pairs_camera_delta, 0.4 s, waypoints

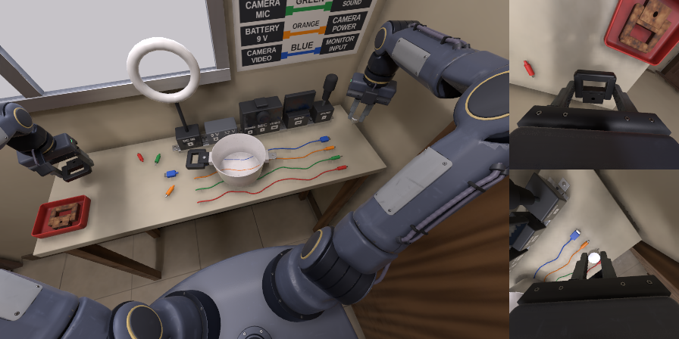R 315 -166 659, 0 56 83, 92 32 -21, 23. L -536 -5 638, -9 42 90, -86 43 -29, 71. Camera 1410, 0 -55 -83

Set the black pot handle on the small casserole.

R: position x=+0 y=+0 z=+0 rotation rx=+0.0 ry=+0.0 rz=+0.1 grip=-23 | L: position x=+98 y=-10 z=-46 rotation rx=-0.2 ry=-5.2 rz=-8.2 grip=-10
